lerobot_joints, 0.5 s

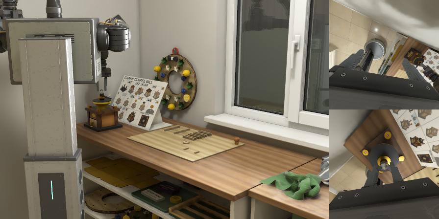R joints 98 -2 -129 54 -61 28 -45, 647 -100 232, 0 0 -100, 27 -96 0, 33. L joints 155 38 -126 117 -78 47 -151, 409 308 564, -1 0 -100, 79 -61 -1, 110. Torso joints 874. Base. Camera -1752 -443 666, 97 -1 -23, -1 -100 -1
{"right_j1.pos": 98.0, "right_j2.pos": -2.1, "right_j3.pos": -128.6, "right_j4.pos": 54.4, "right_j5.pos": -61.1, "right_j6.pos": 28.4, "right_j7.pos": -44.5, "right_grip.pos": 30, "left_j1.pos": 155.2, "left_j2.pos": 37.9, "left_j3.pos": -126.3, "left_j4.pos": 116.9, "left_j5.pos": -78.2, "left_j6.pos": 47.1, "left_j7.pos": -150.6, "left_grip.pos": 100, "t1.pos": 873.9, "forward.pos": 0.0, "left.pos": 0.0, "turn_left.pos": 0.0}

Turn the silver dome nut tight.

{"right_j1.pos": 98.2, "right_j2.pos": -2.3, "right_j3.pos": -129.6, "right_j4.pos": 54.6, "right_j5.pos": -60.2, "right_j6.pos": 29.1, "right_j7.pos": -110.6, "right_grip.pos": 30, "left_j1.pos": 155.2, "left_j2.pos": 37.9, "left_j3.pos": -126.3, "left_j4.pos": 116.9, "left_j5.pos": -78.2, "left_j6.pos": 47.1, "left_j7.pos": -150.6, "left_grip.pos": 100, "t1.pos": 873.6, "forward.pos": 0.0, "left.pos": 0.0, "turn_left.pos": 0.0}
